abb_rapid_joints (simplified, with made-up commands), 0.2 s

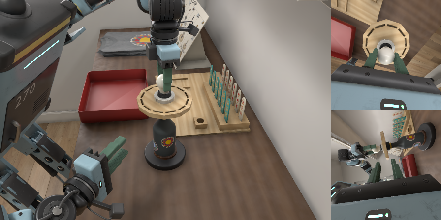R joints 76 77 -71 123 3 30 -26, 434 -174 230, 28 96 -1, 0 -1 -100, 30. L joints 145 15 -105 88 118 -84 97, 495 33 292, -1 -1 -100, 47 -88 0, 44. Torso joints 398. Base. Camera 633 -608 695, -16 78 -61, 98 20 -1
T_ROB_R: MoveAbsJ [76.5,76.8,-71.1,122.5,3.3,29.8,-25.9], v10, fine, tool0;
T_ROB_R: g_MoveTo 29.9;
T_ROB_L: MoveAbsJ [145.3,15.1,-104.9,88.5,118.0,-84.2,96.6], v10, fine, tool0;
T_ROB_L: g_MoveTo 43.8;
Set_torso [398.2];
Set_base [0.0,0.0,0.0];

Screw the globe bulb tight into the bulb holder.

T_ROB_R: MoveAbsJ [76.5,76.9,-71.0,122.5,3.3,29.9,-25.8], v10, fine, tool0;
T_ROB_L: MoveAbsJ [144.2,15.2,-103.2,88.5,116.5,-85.4,80.4], v40, fine, tool0;
T_ROB_L: g_MoveTo 40.8;
